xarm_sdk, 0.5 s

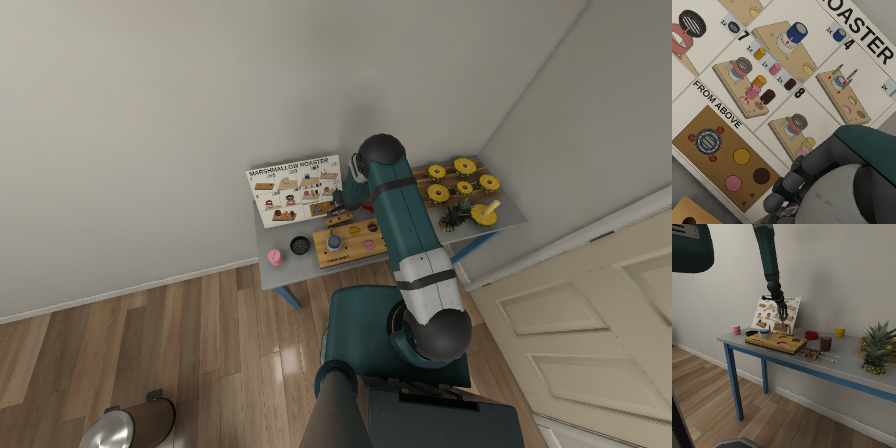R 581 226 988, 0 0 -100, 93 37 0, 3, tips 16 38 124, 21 56 125, 3 56 125. Base. Camera 5 179 1871, 48 5 -87, 10 -100 0
arm.set_servo_cartesian([580.7, 225.8, 988.0, 179.8, 0.0, 111.9])
arm.set_gripper_position(26)
arm.move_thumb(15.6, 38.1, 123.7)
arm.move_index(21.5, 55.7, 124.8)
arm.move_middle(3.5, 56.4, 124.8)
base.move(0.0, 0.0, 0.0)

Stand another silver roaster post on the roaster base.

arm.set_servo_cartesian([521.6, 277.1, 1023.7, 179.3, 0.1, 119.3])
arm.set_gripper_position(0)
arm.move_thumb(16.1, 45.4, 121.1)
arm.move_index(21.1, 52.5, 123.5)
arm.move_middle(4.0, 53.4, 123.6)
